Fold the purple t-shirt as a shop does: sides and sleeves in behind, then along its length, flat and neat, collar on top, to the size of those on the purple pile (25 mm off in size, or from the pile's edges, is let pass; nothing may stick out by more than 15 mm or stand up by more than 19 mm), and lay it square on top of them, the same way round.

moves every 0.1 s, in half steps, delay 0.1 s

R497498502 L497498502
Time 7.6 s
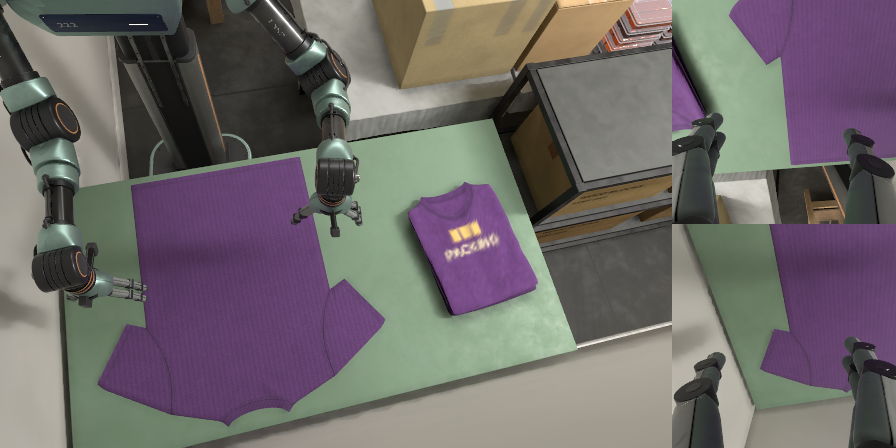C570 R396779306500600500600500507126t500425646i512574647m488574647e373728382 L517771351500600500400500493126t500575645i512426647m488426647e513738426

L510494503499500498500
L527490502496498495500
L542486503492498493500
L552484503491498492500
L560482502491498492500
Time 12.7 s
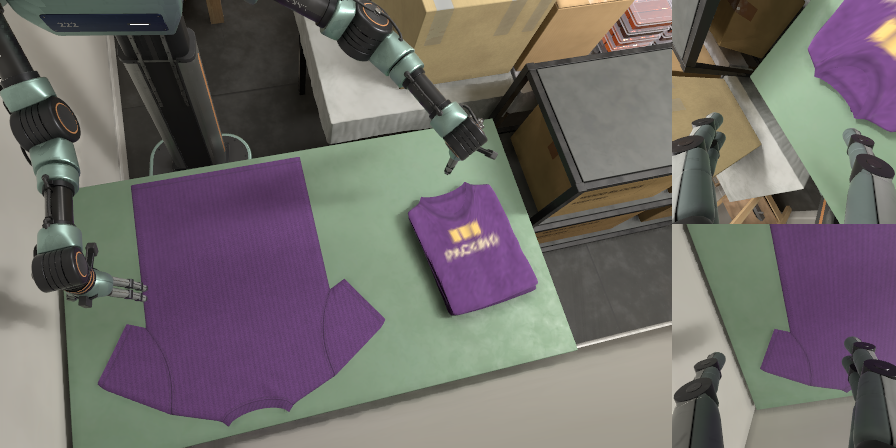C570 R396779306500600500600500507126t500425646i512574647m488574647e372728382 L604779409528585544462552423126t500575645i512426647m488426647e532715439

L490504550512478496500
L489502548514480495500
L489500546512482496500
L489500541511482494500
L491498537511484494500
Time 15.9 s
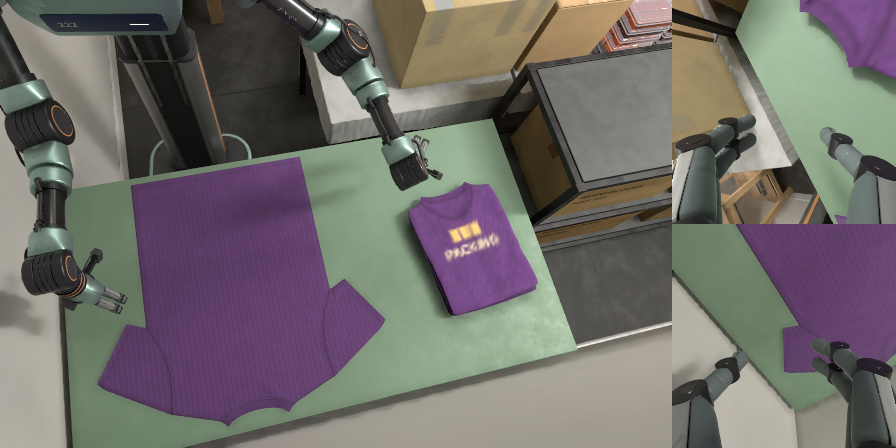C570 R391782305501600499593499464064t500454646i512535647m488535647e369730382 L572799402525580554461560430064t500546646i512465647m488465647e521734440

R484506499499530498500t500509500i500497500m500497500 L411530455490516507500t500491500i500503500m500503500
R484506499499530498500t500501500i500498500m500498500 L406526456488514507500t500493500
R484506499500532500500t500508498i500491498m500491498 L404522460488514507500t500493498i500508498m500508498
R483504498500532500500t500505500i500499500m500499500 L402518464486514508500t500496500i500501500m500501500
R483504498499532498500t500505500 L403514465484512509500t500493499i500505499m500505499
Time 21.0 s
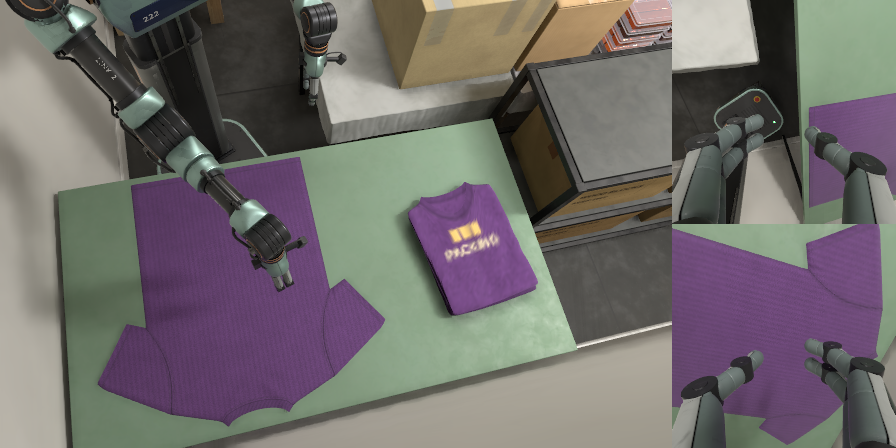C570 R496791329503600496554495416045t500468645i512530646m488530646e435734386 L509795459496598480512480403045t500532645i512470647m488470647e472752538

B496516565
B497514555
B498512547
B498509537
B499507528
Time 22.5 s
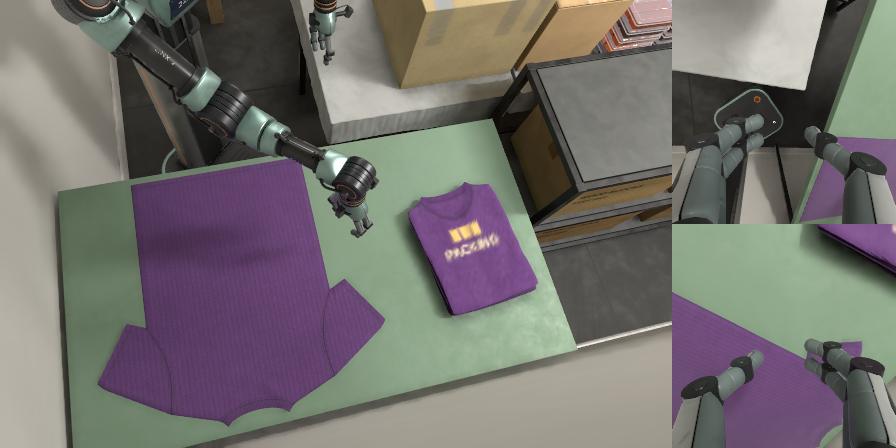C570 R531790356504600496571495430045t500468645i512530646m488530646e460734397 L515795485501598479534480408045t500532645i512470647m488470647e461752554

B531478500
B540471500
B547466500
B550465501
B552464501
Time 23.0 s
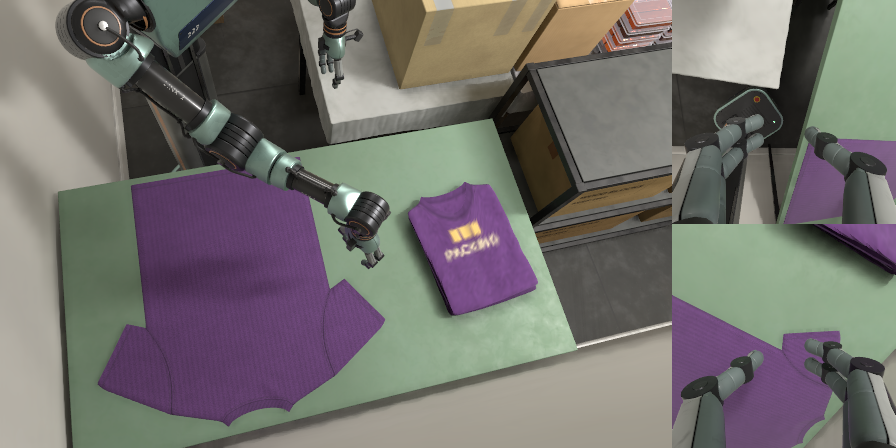C570 R540791331504600497571495430045t500468645i512530646m488530646e468734372 L523795460501598480534480408045t500532645i512470647m488470647e469752529

B548466500
B542470500
B533476500
B522484500
B510492500
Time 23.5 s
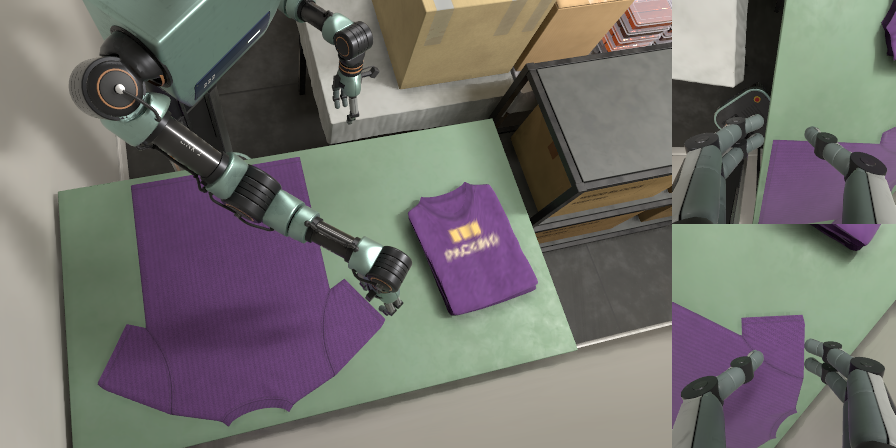C570 R547791308504600497571495430045t500468645i512530646m488530646e475734352 L531795437501598480534481408045t500532645i512470647m488470647e476752508

hold
hold
hold
hold
hold
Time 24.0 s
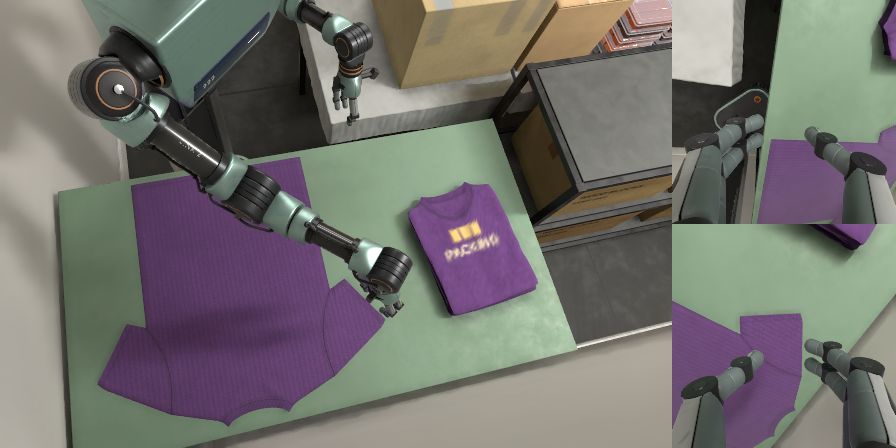C570 R548790308504600496571494430045t500468645i512530646m488530646e476734349 L531795437501598479534480408045t500532645i512470647m488470647e477752505

hold
hold
hold
hold
hold
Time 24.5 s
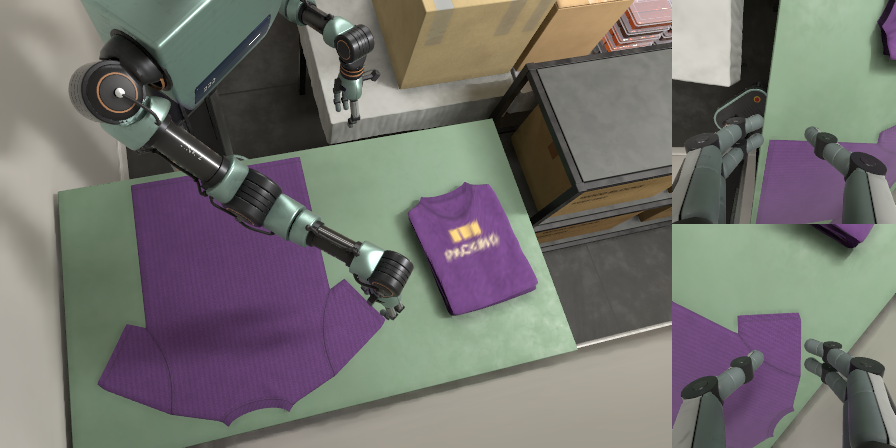C570 R548791307504600497571495430045t500468645i512530646m488530646e476734348 L531795436501598479534480408045t500532645i512470647m488470647e477752505

R499500498 L499500498
R499510498e502508499 L499510498e502512496
R497522500e502524499 L497522500e502526499
R496536501e500538500 L497536502e503538500
R498546501e502540499 L498546501e499544498
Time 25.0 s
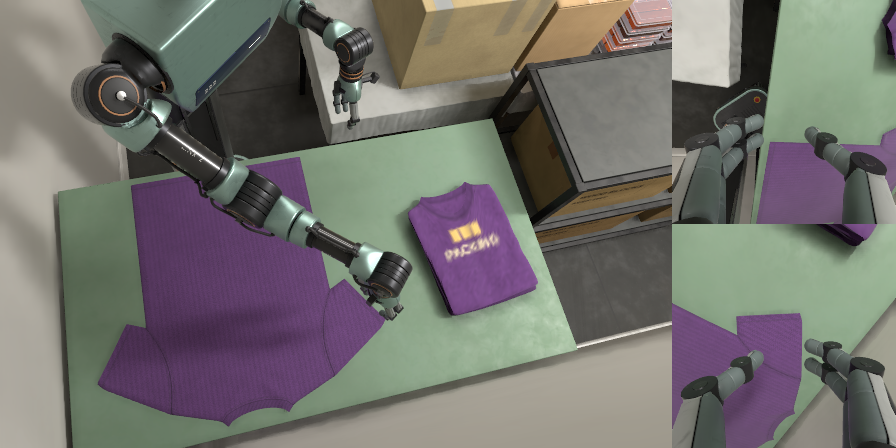C570 R548794307504600497571495430045t500468645i512530646m488530646e476736348 L531798436501598480534480408045t500532645i512470647m488470647e477754505

R498554501e500542497 L498554501e496546495
R497548500e502542499 L497550500e498546497
R497540500e502542499 L497542500e500544497
R497538500e502540499 L497538500e502542499
R497540502e502540499 L498540501e502544499
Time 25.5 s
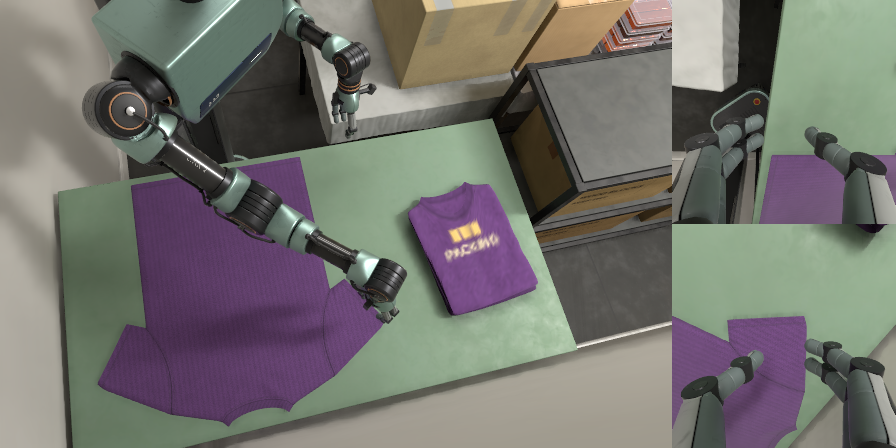C570 R548807307504600497571495430045t500468645i512530646m488530646e476747348 L531811436501598479534480408045t500532645i512470647m488470647e476766505

R497542502e502542499 L498542501e502544499
R498538501e502540499 L498538501e503544498
R497540500e502542499 L498542501e502546499
R497540500e502542499 L499540498e502544499
R497538500e502540499 L497540500e502544499
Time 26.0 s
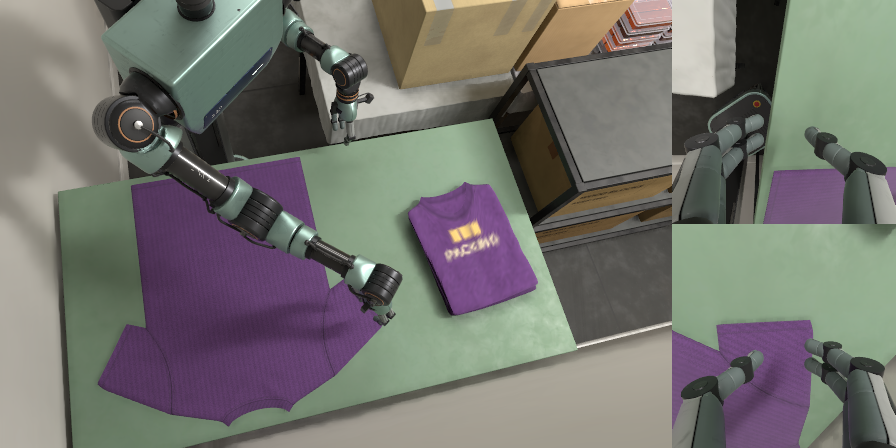C570 R548820307504600497571495430045t500468645i512530646m488530646e476761348 L531824436501598479534480408045t500532645i512470647m488470647e476779505

R498530501e502540499 L497530500e506544501
R498516501e502528499 L498516501e508530501
hold
hold
hold
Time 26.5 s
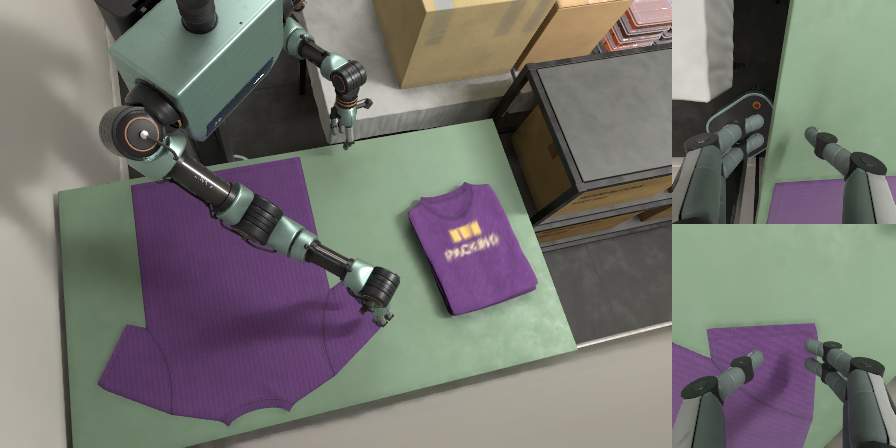C570 R548824307504600497571495430045t500468645i512530646m488530646e476767348 L531828436501598479534480408045t500532645i512470647m488470647e477785505

hold
R499508498
R500518497501500502500
R500524497
R500522497501498502500
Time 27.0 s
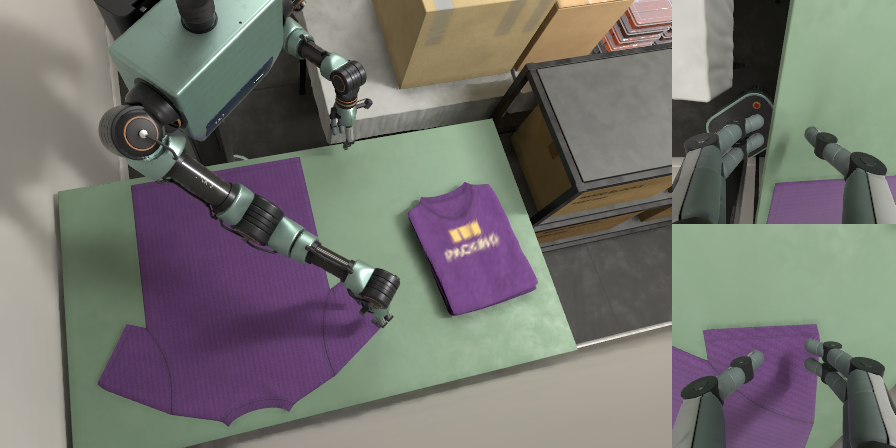C570 R548827307503600497571496430045t500468645i512530646m488530646e477766347 L531828436501598479534480408045t500532645i512470647m488470647e477785505

R500522497501498502500
R503522498501498502500
R502524499
R500520497501498502500
R499514498
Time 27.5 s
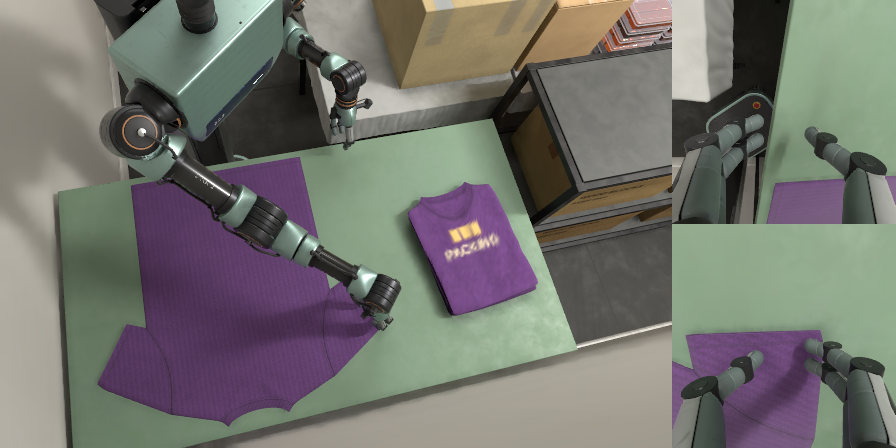C570 R549834306501600499573498431045t500468645i512530646m488530646e479761344 L531828436501598479534480408045t500532645i512470647m488470647e477785505

R499506498
R497506502
R497504502
R497506502
R497506500
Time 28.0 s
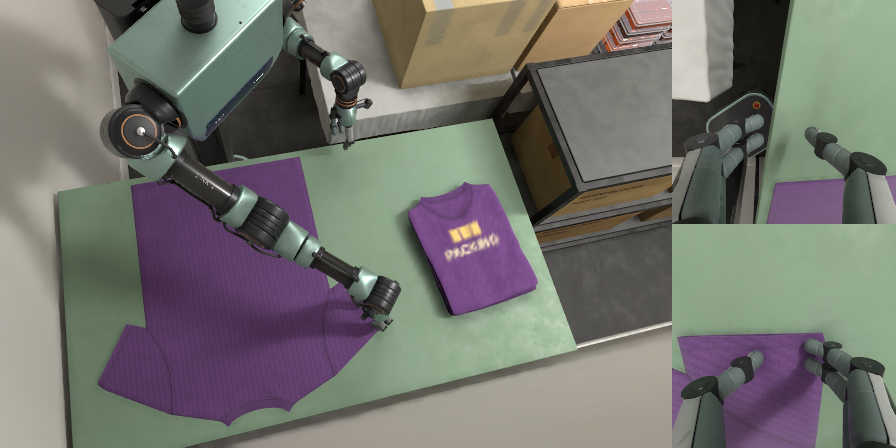C570 R549835306501600499573498432045t500469645i512530646m488530646e480760344 L531828436501598479534480408045t500532645i512470647m488470647e477785505

R497506500
hold
hold
R494504502t500502500i500498500m500498500
R494504505t500510498i500493499m500493499
R492504506t500520494i500485496m500485496
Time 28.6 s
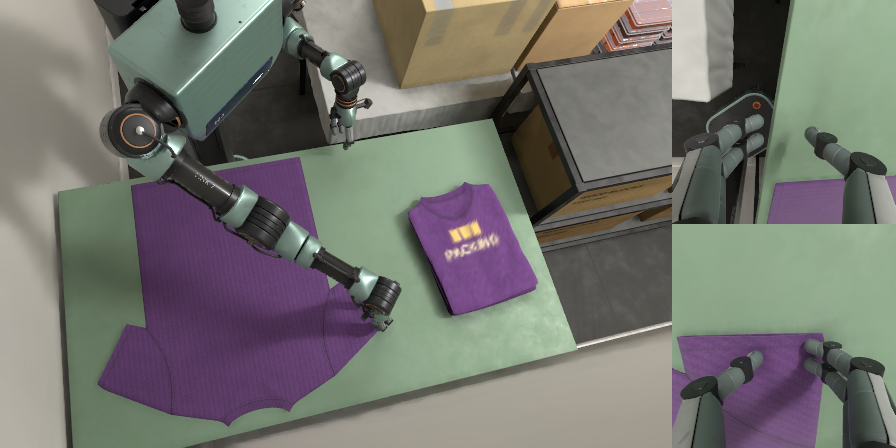C570 R549835306501600499573498432044t500469645i512530646m488530646e480760344 L531828436501598479534480408045t500532645i512470647m488470647e477785505

R492502506t500528489i500478493m500478493
R491502504t500524491i500480494m500480494
R494500505t500514496i500487497m500486497
R494496505t500503502i500495501m500494501
R494498505t500498504i500498502m500500502
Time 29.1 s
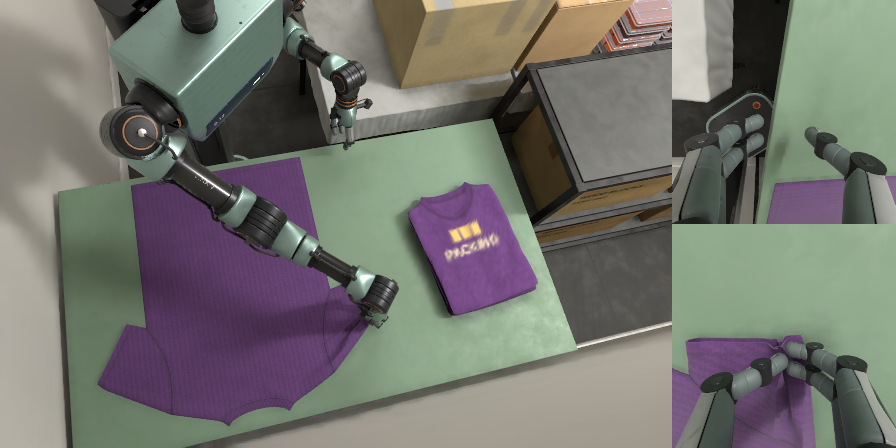C570 R548836307501600499573498432000t500496637i512509641m488508641e478763345 L531828436501598479534480408045t500532645i512470647m488470647e477785505

R494500505t500496504i500500502m500502502
R494498505t500496503m500502502
R494498505t500495503i500502502m500503503
R492500503t500492504i500506503m500507503
R492500503t500491505m500506503
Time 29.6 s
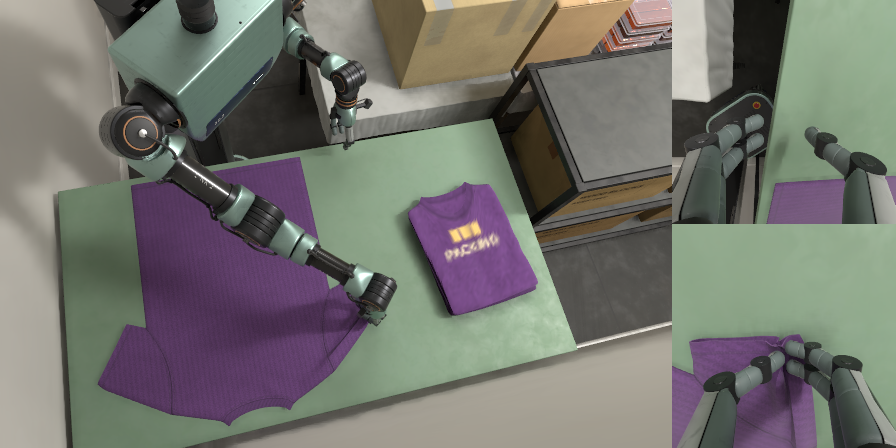C570 R547836308501600499573498432002t500491642i512510644m488510645e477765347 L531828436501598479534480408045t500532645i512470647m488470647e477785505

R494500505t500493503i500504502m500504502
R494502505t500501500i500498500m500498500
R492504506t500509496i500492497m500491497
Rt500517492i500486494m500485494
R494502505t500522488i500482492m500482492
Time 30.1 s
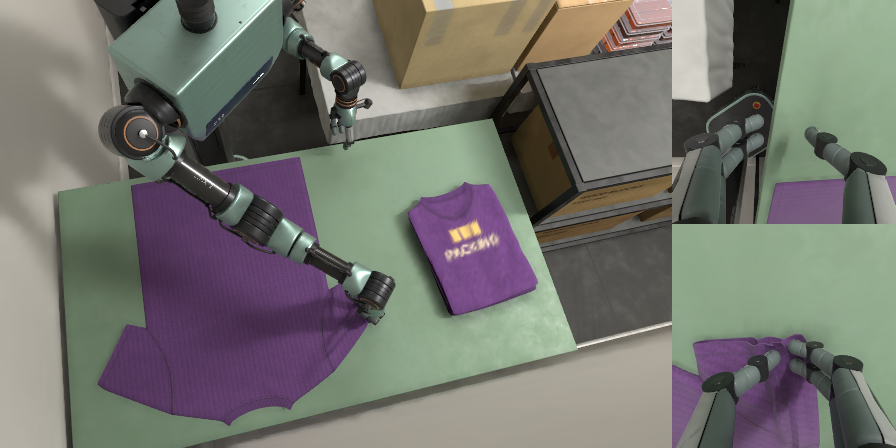C570 R546836309501600499573498432001t500491643i512509645m488510645e475767348 L531828436501598479534480408045t500532645i512470647m488470647e477785505

R492500503t500518490i500485493m500485493
R492498503t500515492i500486494m500487494
R495498504t500513492i500486494m500489495
Rt500514492
Ri500486493m500489495
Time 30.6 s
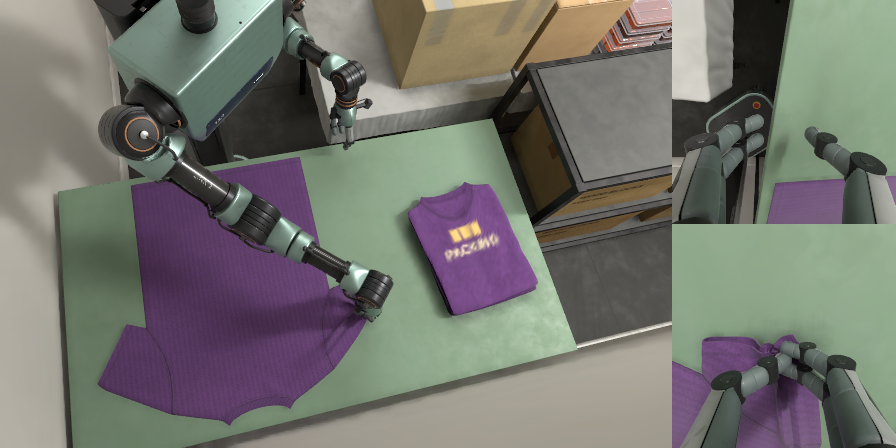C570 R545836310501600499573498432000t500499640i512504643m488501642e475768349 L531828436501598479534480408045t500532645i512470647m488470647e477785505

R497500500i500485493
Rt500515491m500488494
hold
Rt500516491i500485492
Rt500516490
R497498500i500484492m500488494
R490494497501502494500t500516490m500487493
R482488496503500490500
R476480495505500486500t500516490m500487493
R474474495505500484500
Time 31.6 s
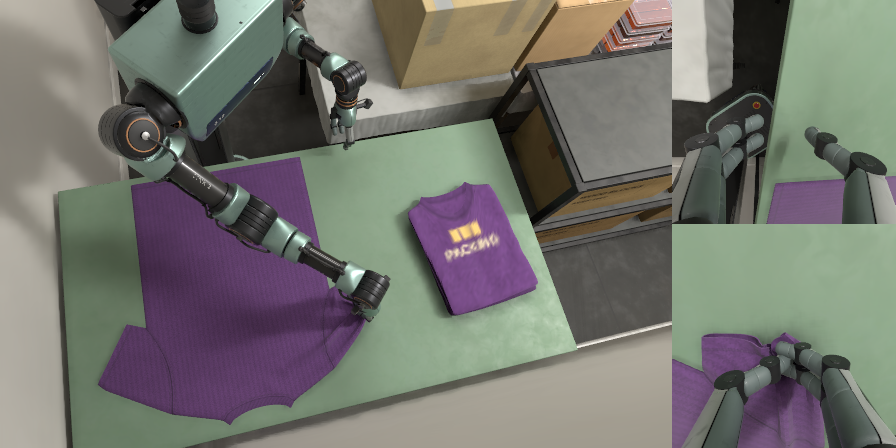C570 R543834309505600500573496431000t500502640i512498642m488500643e470774350 L531828436501598479534480408045t500532645i512470647m488470647e477785505

R468472491505500484500i500489494m500486493
R468470491504500482500
R468470491505500481500
R467470493507500480500
R466470491505500481500
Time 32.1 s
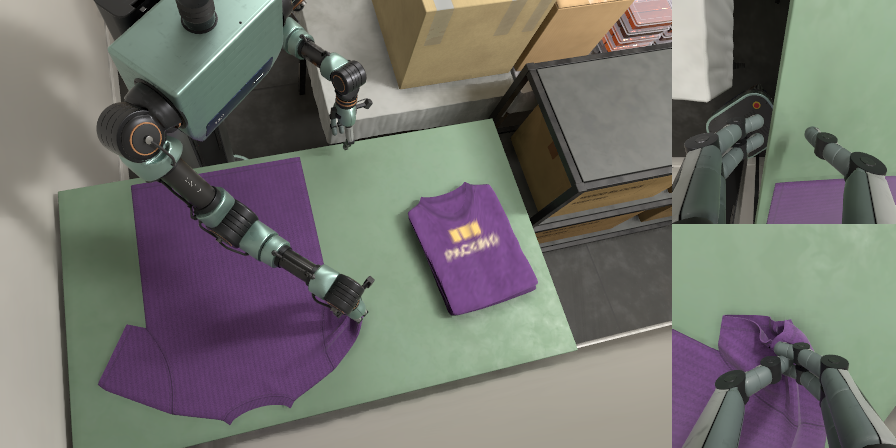C570 R535827308522597504571487431000t500502640i512498642m488500643e456783350 L531828436501598479534480408045t500532645i512470647m488470647e477785505

R467472493507500482500
R471472495505498484500
R472474493505500484500i500489494
R476478495505500486500
R479482496504500489500
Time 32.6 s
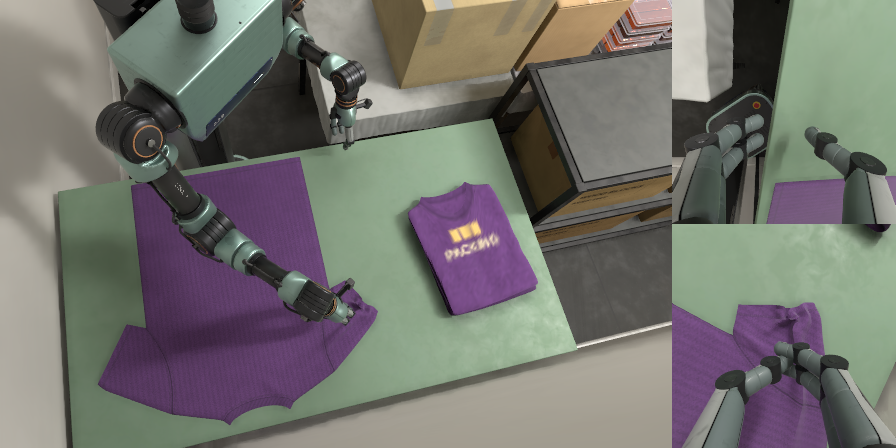C570 R528820306537592509568479430000t500502640i512498642m488500643e444787346 L531828436501598479534480408045t500532645i512470647m488470647e477785505

R489488498502500493500
hold
Rt500514492i500490495m500487494
Rt500508496i500495498m500492497
Rt500502499i500500501m500497499
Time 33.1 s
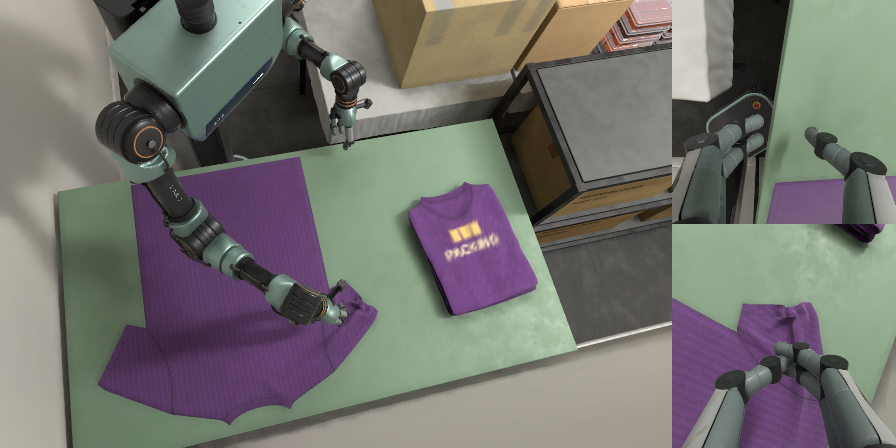C570 R526818305541591510568477430000t500502641i512498643m488501644e441787345 L531828436501598480534480408045t500532645i512470647m488470647e477785505

Rt500497501i500504502m500501501
R500500500498500501500t500493501i500507502m500504501
R505504504498500504500t500480504i500520504m500518503
R511506504498500507500t500469504i500532504m500531503
R514508505497500510500t500463504i500538504m500536502
R514510505497500512500t500472501i500527501
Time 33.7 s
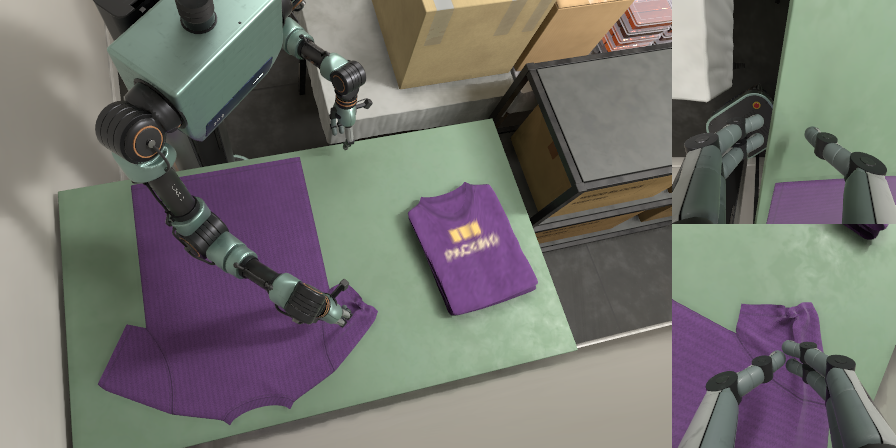C570 R528819306537592509568479430023t500480645i512519648m488521648e445786346 L531828436501598480534480408045t500532645i512470647m488470647e477785505

R516510505495500514500t500485500i500515499m500513499
R518512507495500514500i500506499
R518512507495500514500
R518514507496500515500
R519514508496500515500t500501500m500499500
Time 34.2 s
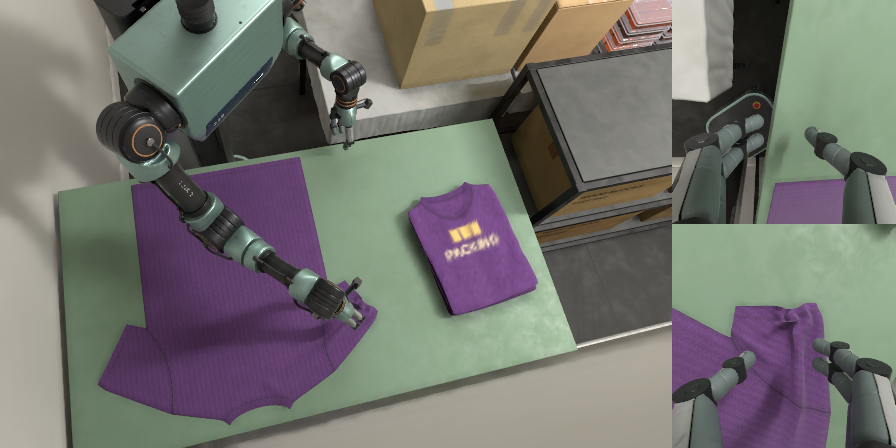C570 R533823307526596506571485431063t500460645i512539647m488539647e455783349 L531828436501598479534480408045t500532645i512470647m488470647e477785505

R520514507494500515500i500499500
R520512507494500515500
R519512508495500514500
R518512507495500514500
R515512506495500514500
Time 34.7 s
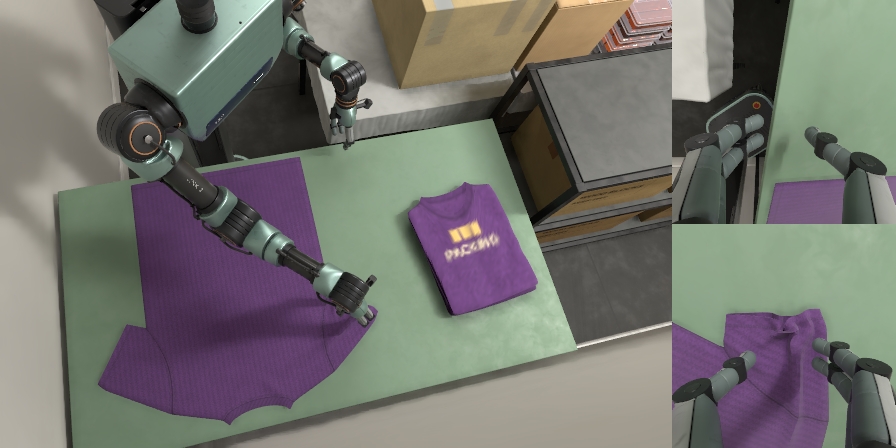C570 R538828309512599502572493431061t500460645i512539647m488539647e465777351 L531828436501598479534480408045t500532645i512470647m488470647e477785505

R514510505497500512500
R514508505497500510500
R511506504496500508500
R506506505498500507500
R502508503
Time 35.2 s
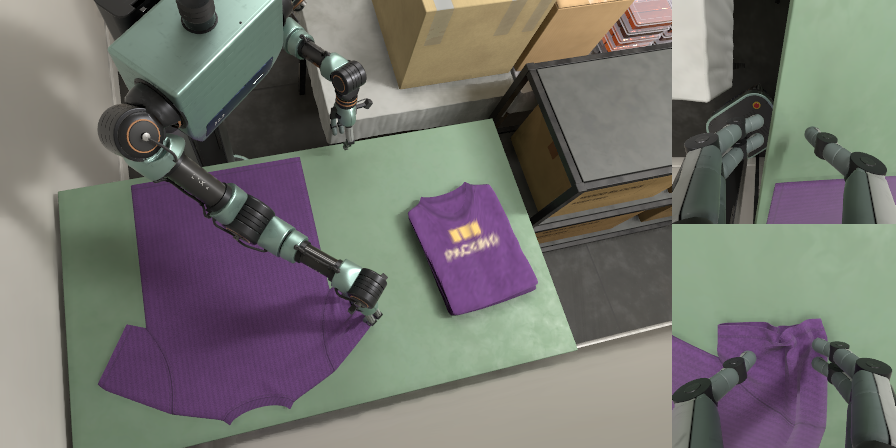C570 R541830310502600499573498432061t500460645i512539647m488539647e471773351 L531828436501598479534480408045t500532645i512470647m488470647e477785505

R500510500
R497512500
R497514500
R497514500
R499512498
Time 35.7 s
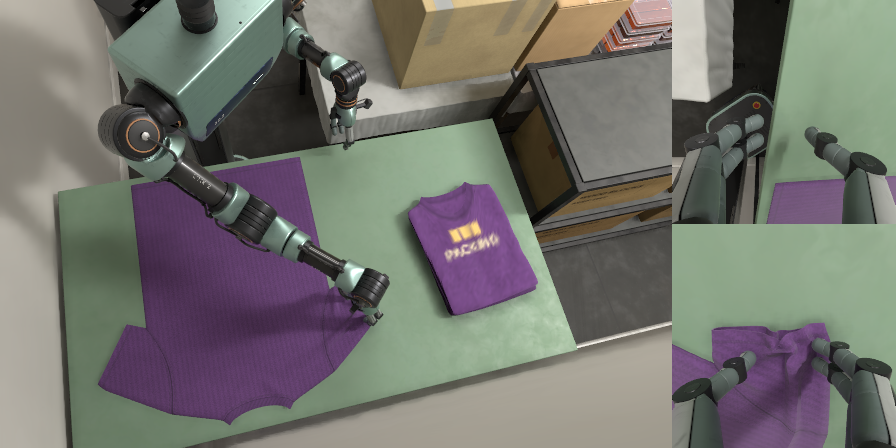C570 R542834310501600499573499432061t500460645i512539647m488539647e472771350 L531828436501598479534480408045t500532645i512470647m488470647e477785505

R498510501
R498506501
Ri500500499m500500499
hold
hold
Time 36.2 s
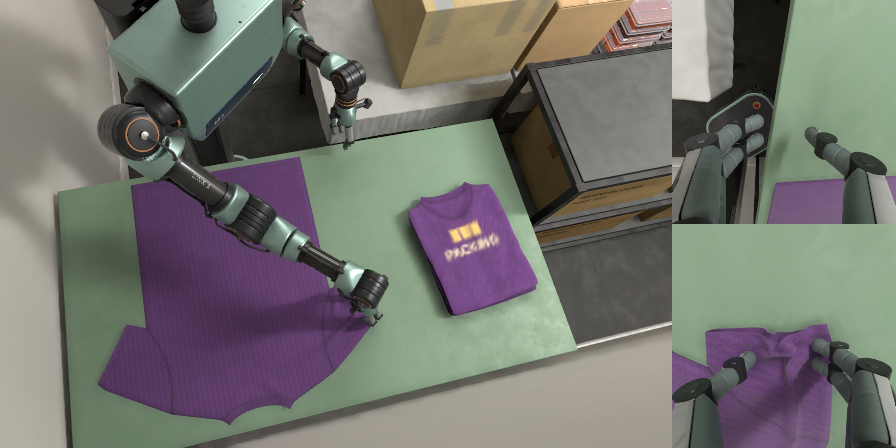C570 R542835310501600499573498432061t500460645i512538647m488538647e472771350 L531828436501598479534480408045t500532645i512470647m488470647e477785505

R497504502t500503500i500498500m500498500
R495504504t500511499i500492500m500492500
R494504505t500521496i500484498m500484498
Rt500531491i500476495m500476495
R495504504t500526492i500478495m500478495
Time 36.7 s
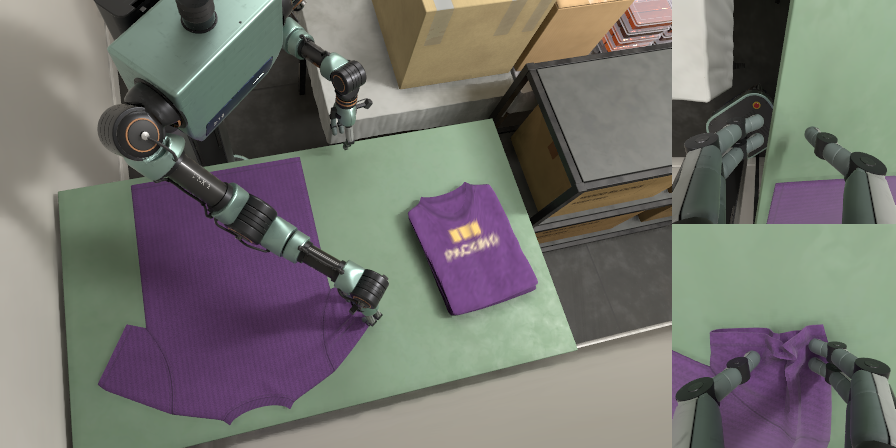C570 R542836310501600499573499432046t500469644i512532646m488532646e472771350 L531828436501598479534480408045t500532645i512470647m488470647e477785505

Rt500514496i500486497m500486497
R495498504t500501503i500495501m500495501
Rt500496504i500500502m500500502
R495498504t500493505i500504503m500504503
Rt500490504i500508503m500508503
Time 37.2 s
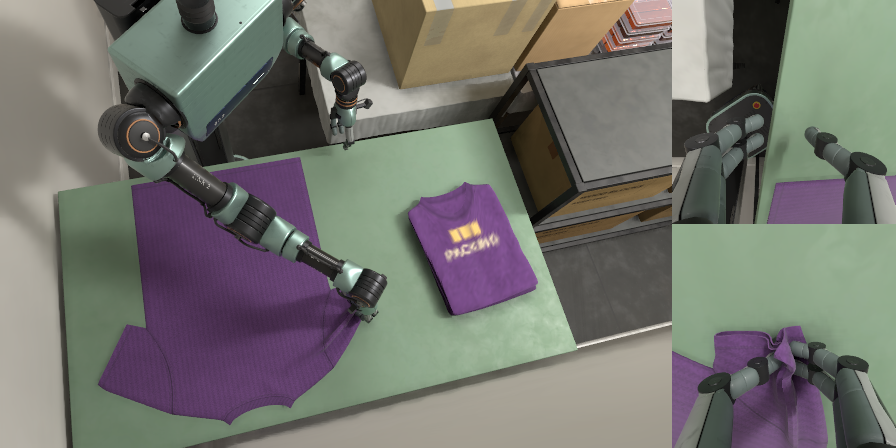C570 R541836311501600499573498432007t500489641i512513643m488513643e471772351 L531828436501598479534480408045t500532645i512470647m488470647e477785505

R494500502t500487504i500511503m500511503
Rt500490503i500508502m500508502
R494502502t500492503i500506502m500506502
Rt500496502i500503501m500503501
R494504502t500504499i500497499m500497499
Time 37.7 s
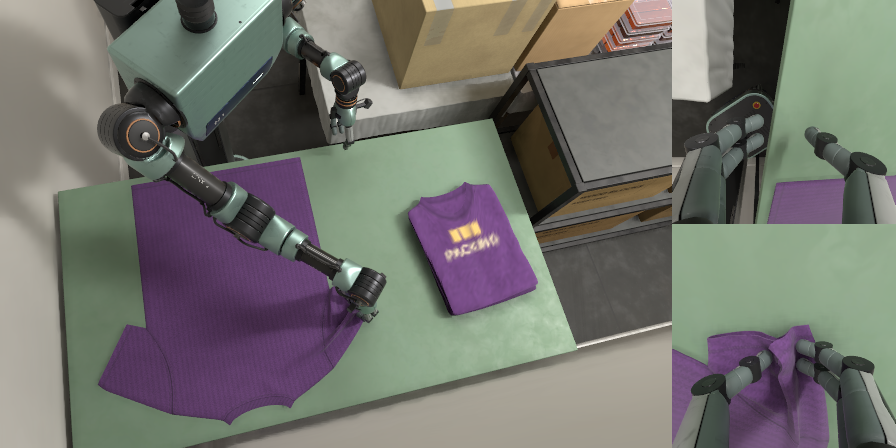C570 R541835311501600499573498432027t500478645i512522646m488522646e471773351 L531828436501598479534480408045t500532645i512470647m488470647e477785505

Rt500511496i500491497m500491497
R495504504t500519492i500484495m500484495
R495504504t500522490i500482494m500482494
Rt500515494
R497498500t500507499i500493499m500493499
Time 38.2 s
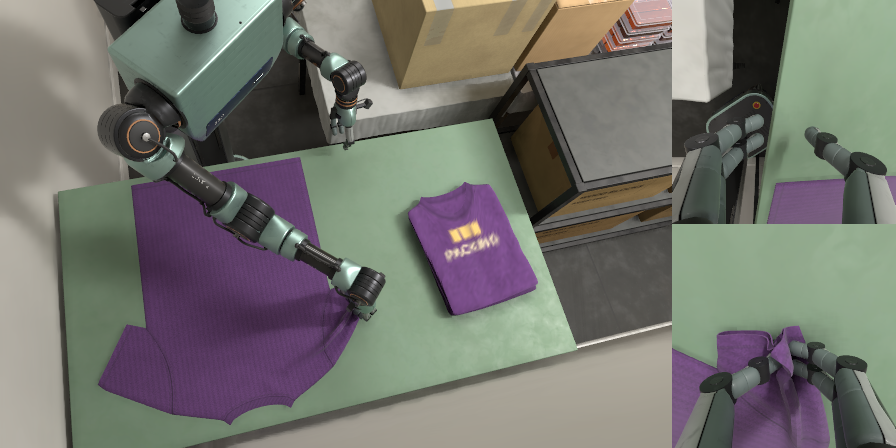C570 R540836312501600499573499432000t500493639i512510643m488510643e470774352 L531828436501598479534480408045t500532645i512470647m488470647e477785505

Rt500502501i500497500m500497500
Rt500499502i500499501m500499501
Rt500498502
Rt500497502i500501501m500501501
Rt500497502m500501501
Rt500497502i500502502m500502502
Rt500496502
hold
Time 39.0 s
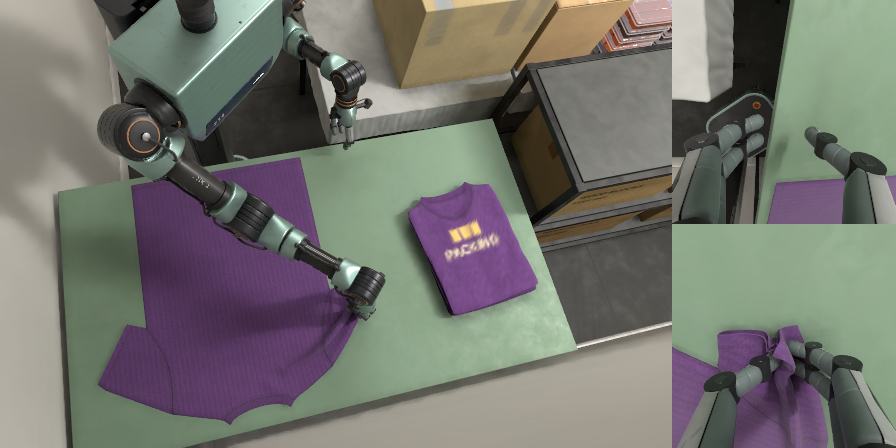C570 R540836312501600499573498432004t500489644i512511645m488511645e470774352 L531828436501598479534480408045t500532645i512470647m488470647e477785505

hold
hold
Rt500500501i500500501m500500501
Rt500503499i500498499m500498499
Rm500497499
Rt500504499i500497499
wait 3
R490496497501500494500
R486490495503500490500
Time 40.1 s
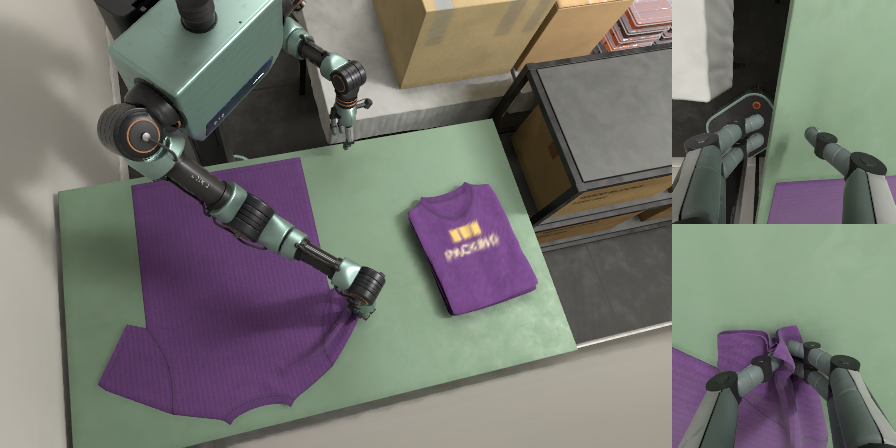C570 R540836312501600499573498432001t500491644i512509645m488510645e470774352 L531828436501598479534480408045t500532645i512470647m488470647e477785505

R482486493503500488500m500497499
R485484494503500488500
R484484495504500489500
R485484494504500489500
R485484494504500489500
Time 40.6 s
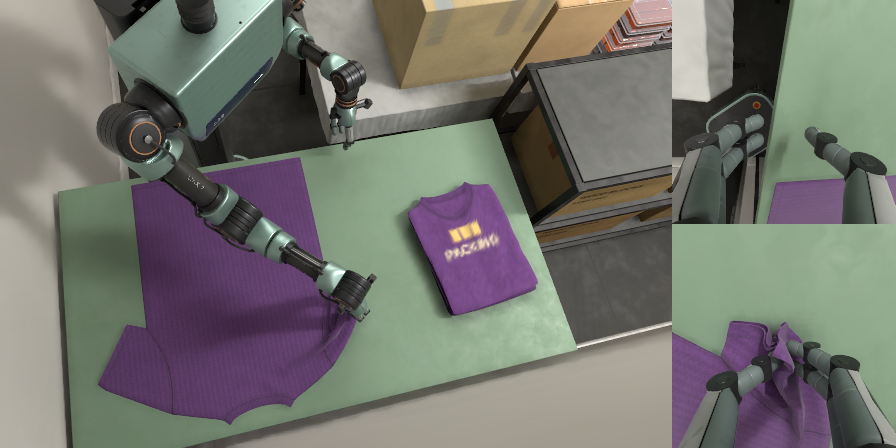C570 R536832310512599502572493431001t500491644i512509645m488509645e464779352 L531828436501598479534480408045t500532645i512470647m488470647e477785505

R485484494503500490500
hold
R494496499500500497500
hold
hold
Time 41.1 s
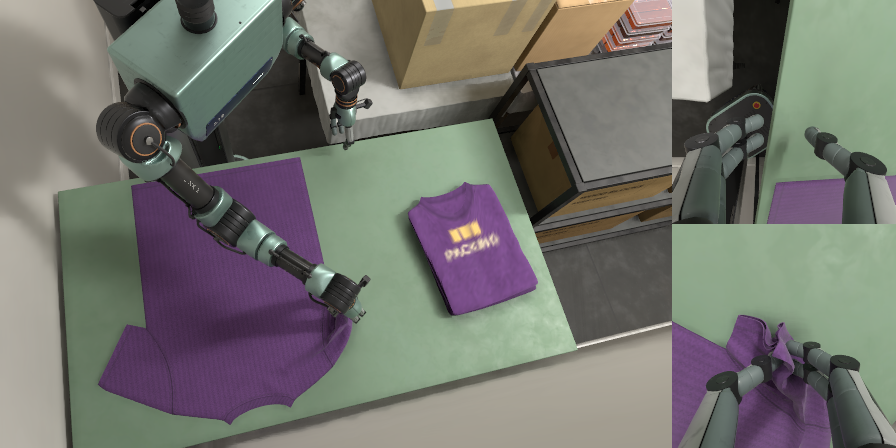C570 R534830309518598504572490431001t500491644i512509645m488509645e459782351 L531828436501598479534480408045t500532645i512470647m488470647e477785505

hold
R498498501
R494494499500500497500
R490490497502500493500
R485486494503500490500
R485484494504500489500
R485484494503500488500
